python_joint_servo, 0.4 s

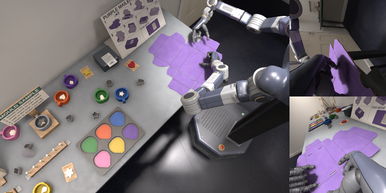R joints 30 49 -46 46 89 -95 -23, 492 -122 54, -68 48 -56, 65 74 -16, 51, tips 15 2 124, 15 91 125, 6 43 74, -10 40 66, -22 39 60. L joints 36 56 -126 109 -15 -43 21, 392 -37 11, 71 -2 -70, 0 100 -3, 46, tips 7 -5 124, 14 -89 125, 6 -43 73, -10 -41 64, -22 -40 58. Torso joints 572. Base. Camera 224 815 1183, 25 -32 -92, -78 -62 1
right.servo_j([0.520, 0.850, -0.801, 0.806, 1.558, -1.651, -0.405])
right.gripper.move(0.051)
right.move_thumb(0.015, 0.002, 0.124)
right.move_index(0.015, 0.091, 0.125)
right.move_middle(0.006, 0.043, 0.074)
right.move_ring(-0.010, 0.040, 0.066)
right.move_little(-0.022, 0.039, 0.060)
left.servo_j([0.628, 0.977, -2.208, 1.908, -0.264, -0.758, 0.362])
left.gripper.move(0.046)
left.move_thumb(0.007, -0.005, 0.124)
left.move_index(0.014, -0.089, 0.125)
left.move_middle(0.006, -0.043, 0.073)
left.move_ring(-0.010, -0.041, 0.064)
left.move_little(-0.022, -0.040, 0.058)
torso.move(0.572)
base.move(0.000, 0.000, 0.000)

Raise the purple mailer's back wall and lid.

right.servo_j([0.486, 0.869, -0.780, 0.708, 1.590, -1.659, -0.433])
right.move_thumb(0.014, 0.002, 0.125)
right.move_little(-0.021, 0.039, 0.059)
left.servo_j([0.634, 0.973, -2.212, 1.897, -0.268, -0.743, 0.369])
left.gripper.move(0.050)
left.move_thumb(0.015, -0.003, 0.125)
left.move_index(0.015, -0.091, 0.125)
left.move_middle(0.006, -0.043, 0.072)
left.move_little(-0.021, -0.040, 0.058)
